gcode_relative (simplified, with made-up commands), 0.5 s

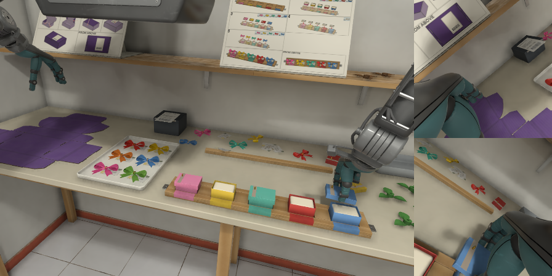R 182 -505 75, 1 -1 -100, 100 4 0, 45, tips 16 15 125, 23 76 126, 6 75 125, -10 41 58. L 144 475 248, 1 -1 -100, -100 2 -1, 96, tips 15 12 123, 21 -106 124, 4 -106 125, -13 -107 122. Base. Camera -491 -363 476, 85 32 -41, 37 -93 5

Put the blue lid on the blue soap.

T1 G91 G1 X-28.5 Y-14.9 Z-3.1 A0.2 B0.1 C3.9 S30.5
T1 M100 (ring) 0.0 1.7 -2.5
